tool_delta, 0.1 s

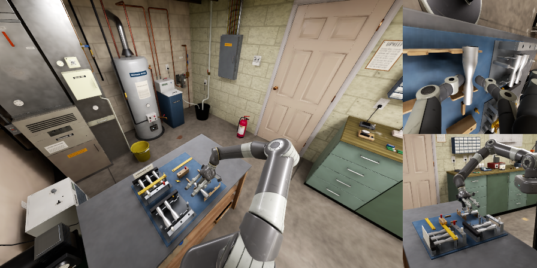R -3 866 510, -39 84 -38, -61 -55 -58, 23, tips 0 -25 176, 30 124 157, 0 22 178, -30 124 157. Base. Camera 924, 0 61 79, 100 0 0

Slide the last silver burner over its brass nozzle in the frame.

R499499502500500500483t500506498i500499501m500491497r500499501 B500500500
